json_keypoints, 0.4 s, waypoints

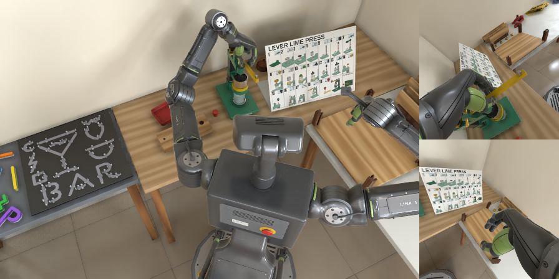R 341 -232 361, 9 24 -97, 94 -34 1, 30, tips 15 24 124, 24 70 125, 7 69 125, -10 41 66, -22 39 60. L 546 172 301, -19 -10 -98, -54 84 2, 7, tips 15 -36 124, 23 -59 125, 6 -57 125, -10 -43 56, -22 -42 51. Base. Camera -470 -24 1309, 53 19 -83, 30 -95 -3
{"right": {"points": [330.2, -260.2, 477.0, 317.9, -223.1, 360.8, 365.0, -240.3, 361.2], "thumb": [15.2, 24.3, 124.2], "index": [23.6, 69.5, 125.5], "middle": [6.5, 69.4, 124.8], "ring": [-10.0, 40.6, 65.8], "little": [-21.6, 38.7, 59.7]}, "left": {"points": [568.7, 184.5, 417.9, 538.9, 183.9, 300.8, 553.6, 161.0, 300.4], "thumb": [15.1, -35.7, 124.4], "index": [23.4, -58.7, 124.9], "middle": [6.5, -57.0, 124.9], "ring": [-9.9, -42.8, 55.7], "little": [-21.8, -41.7, 51.1]}, "base": [0.0, 0.0, 0.000]}

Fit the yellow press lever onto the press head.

{"right": {"points": [330.2, -260.1, 477.0, 318.1, -223.0, 360.9, 364.8, -240.1, 361.2], "thumb": [15.2, 23.7, 124.2], "index": [23.6, 69.9, 125.2], "middle": [6.5, 69.5, 124.8], "ring": [-10.1, 41.0, 65.7], "little": [-21.3, 38.7, 59.7]}, "left": {"points": [564.5, 181.5, 418.4, 536.7, 177.8, 301.3, 547.4, 160.9, 300.9], "thumb": [13.1, -50.5, 119.0], "index": [22.7, -51.9, 122.1], "middle": [5.1, -48.2, 121.2], "ring": [-10.0, -43.0, 55.3], "little": [-21.1, -40.8, 51.8]}}
